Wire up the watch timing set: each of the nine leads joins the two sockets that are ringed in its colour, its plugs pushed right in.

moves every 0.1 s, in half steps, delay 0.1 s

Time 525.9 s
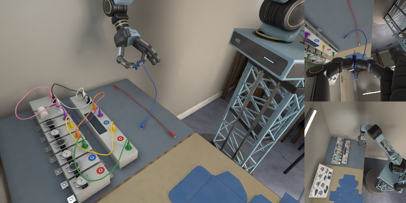C538 R491595436541574446589481541004t500484659i530595676m500511661r470595676e531461430

R445534403466514503500e468558517
R445536403468514505500e470558515
R446540405470514509500e472556515
R450552411472514511500e472564513
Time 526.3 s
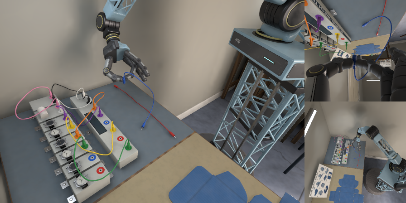C538 R480602416534560428593491537004t500484659i530595676m500511661r470595676e525473433

R458566417474514509500
R464578435478514507500
R469584453484512506500t500523484m500467474
R475568469490508504500
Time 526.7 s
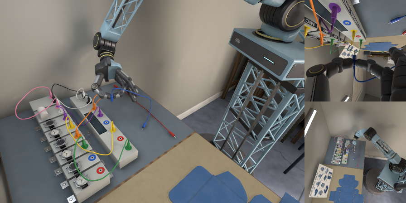C538 R470614398524548416596503529004t500484659i530595676m500511661r470595676e519487435

R479542477
R484518486
R494506494500502502500r500500501
Rt500519487i500497501m500470479r500497502
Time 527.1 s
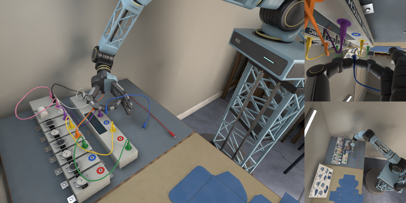C538 R466624393521545413596505526003t500484659i530595676m500511661r470595676e516498437

Rt500516489i500493503m500475483r500493503
Rt500513492m500480488
Rt500512492i500498501m500481488r500498501
Ri500502499r500502499
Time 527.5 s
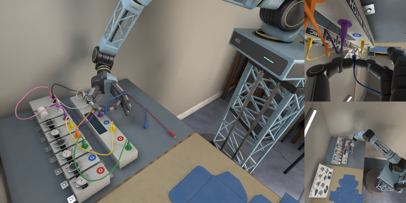C538 R466624393520545413596506526003t500484659i530590678m500511661r470589678e516498437

Ri500504498r500504498
hold
hold
hold
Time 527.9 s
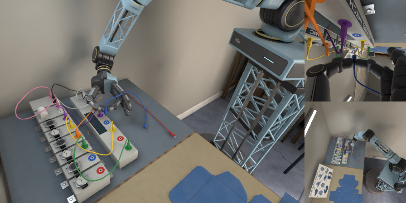C538 R466624393520545413596506526003t500484659i530592677m500511661r470592677e516498437

Ri500502500r500502500
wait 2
R500514502500500496500
R498530502500500490500e492540500
R498540502500500488500e490552500
